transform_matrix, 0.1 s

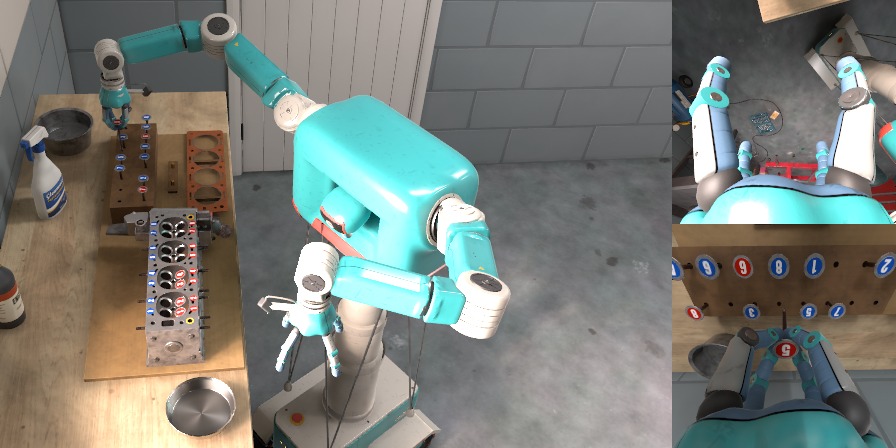R 322 -707 196, 1 0 -100, 98 20 1, 9, tips 0 -10 123, 8 0 124, 0 12 124, -9 0 124. L 459 277 311, 0 0 -100, 0 -100 0, 126, tips 0 73 123, 73 0 123, 0 -73 123, -73 0 123. Base. Camera 1070 911 1441, -52 -52 -68, -75 66 8
right matrix: -0.202 0.979 0.011 0.322 0.979 0.202 0.004 -0.707 0.002 0.012 -1.000 0.196; gripper: 0.009; thumb: 0.000 -0.010 0.123; index: 0.008 0.000 0.124; middle: 0.000 0.012 0.124; ring: -0.009 0.000 0.124
left matrix: 1.000 0.001 -0.002 0.459 0.001 -1.000 0.000 0.277 -0.002 0.000 -1.000 0.311; gripper: 0.126; thumb: 0.000 0.073 0.123; index: 0.073 0.000 0.123; middle: 0.000 -0.073 0.123; ring: -0.073 0.000 0.123
base: 0.000 0.000 0.000

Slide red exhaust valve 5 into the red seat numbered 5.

right matrix: -0.202 0.979 0.000 0.334 0.979 0.202 0.021 -0.673 0.020 0.004 -1.000 0.234; gripper: 0.000; thumb: 0.000 0.004 0.117; index: -0.009 0.000 0.113; middle: 0.000 -0.007 0.114; ring: 0.008 0.000 0.113
left matrix: 1.000 0.001 -0.001 0.460 0.001 -1.000 -0.001 0.278 -0.001 0.001 -1.000 0.311
